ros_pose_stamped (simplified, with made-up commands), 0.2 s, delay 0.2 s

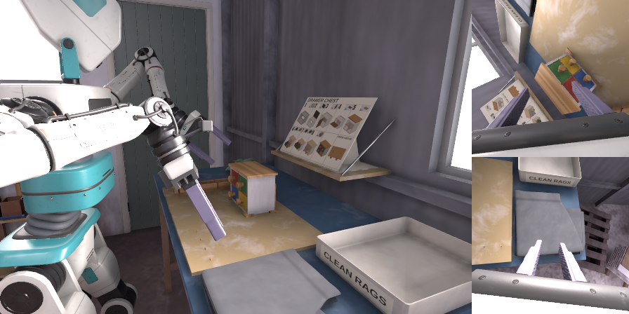R 451 -362 182, 45 -14 -88, 1 -99 15, 40. L 504 120 243, 75 -19 -63, -52 41 -75, 100. Base. Camera 411 -871 448, 15 96 -22, 99 -16 0
right_pose: {position: {x: 0.4506, y: -0.3622, z: 0.1822}, orientation: {x: 0.970, y: 0.020, z: 0.232, w: 0.075}}
right_gripper: {position: 0.0403}
left_pose: {position: {x: 0.5038, y: 0.1199, z: 0.2432}, orientation: {x: -0.453, y: 0.782, z: -0.299, w: 0.307}}
left_gripper: {position: 0.1000}
base: {forward: 0.0000, left: 0.0000, turn_left: 0.000}

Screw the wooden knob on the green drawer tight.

right_pose: {position: {x: 0.4510, y: -0.3621, z: 0.1825}, orientation: {x: 0.970, y: 0.021, z: 0.232, w: 0.075}}
left_pose: {position: {x: 0.5042, y: 0.1204, z: 0.2467}, orientation: {x: -0.454, y: 0.785, z: -0.298, w: 0.300}}
base: {forward: 0.0001, left: 0.0001, turn_left: 0.000}
